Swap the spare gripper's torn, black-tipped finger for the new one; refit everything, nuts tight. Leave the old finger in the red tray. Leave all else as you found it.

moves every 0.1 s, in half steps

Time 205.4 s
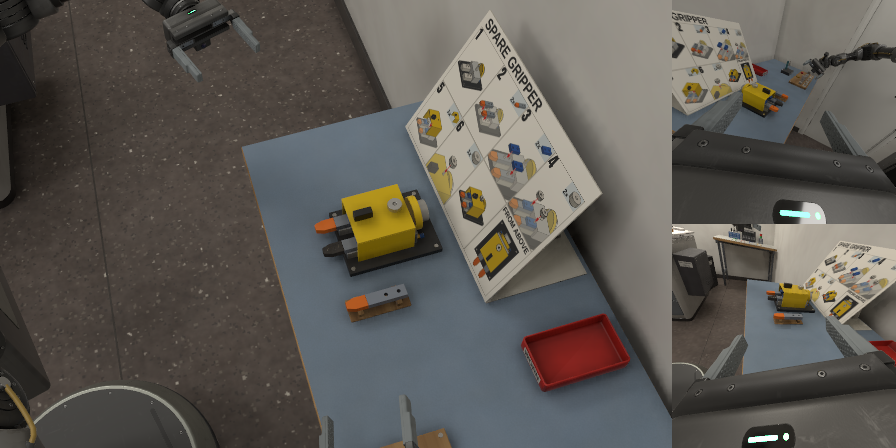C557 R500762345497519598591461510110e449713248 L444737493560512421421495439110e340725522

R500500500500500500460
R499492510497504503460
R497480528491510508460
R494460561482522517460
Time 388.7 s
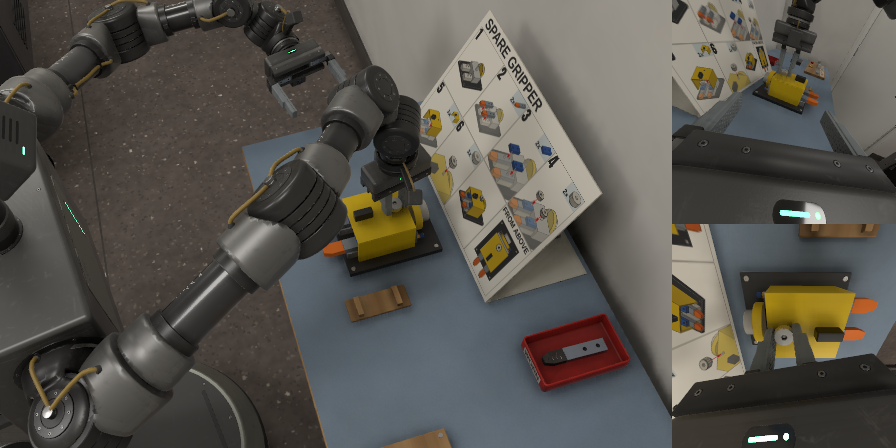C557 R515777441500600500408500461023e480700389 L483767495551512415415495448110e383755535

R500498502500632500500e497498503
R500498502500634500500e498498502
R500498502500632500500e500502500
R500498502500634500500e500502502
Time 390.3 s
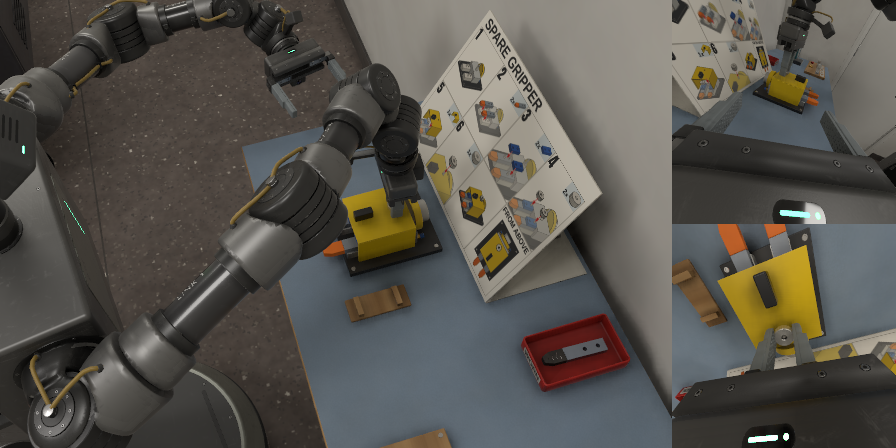C557 R515777441500600500480500598023e480701390 L483767496551512415415495448110e383755535

R500500500500500500508
hold
hold
hold
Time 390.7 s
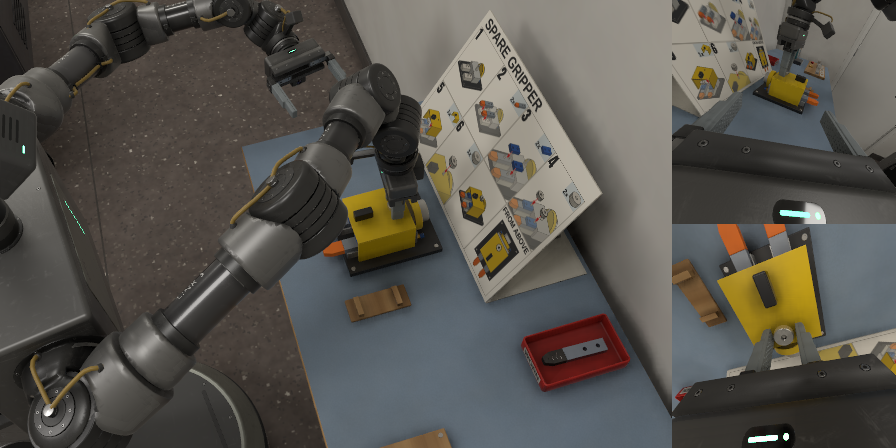C557 R515777442500600500481500598031e480701390 L483767496551512415415495448110e383755535

hold
R500500500500478500500
R502498500500432498500
R502498500500390498500
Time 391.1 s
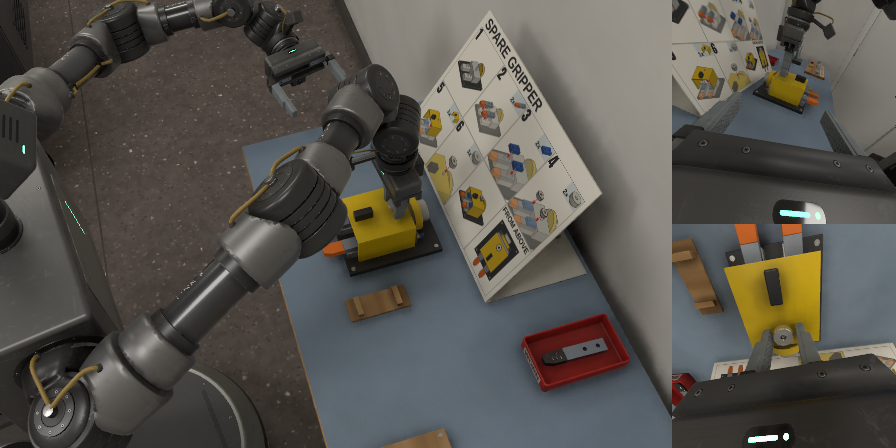C557 R515777442500600500455500589031e480701390 L483767496551512415415495448110e383755535

R502498500500370500500
R500498500500368502500
R498498500500368500500e497484495
R498498500500368500500e499490494
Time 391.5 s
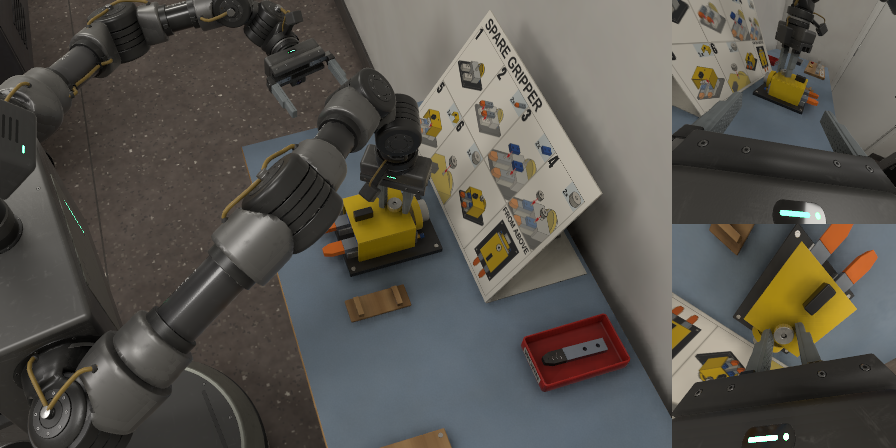C557 R515777442500600500403500523031e479696389 L483767496551512415415495448110e383755535

R500500498500368500500e503500497
R502500498500368500500e500500500
R500500500500366500500e500500500
R500500500500368500500e500500500
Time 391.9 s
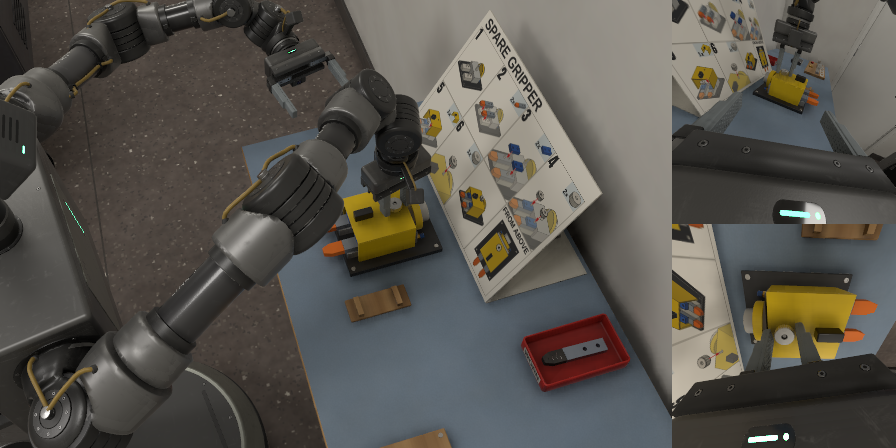C557 R515777442500600500421500439031e479696388 L483767496551512415415495448110e383755535

R500500500500368500500e500498500
R500500500500368500500e500500500
R500500500500366500500e500502500
R500500500500368500500e500502500
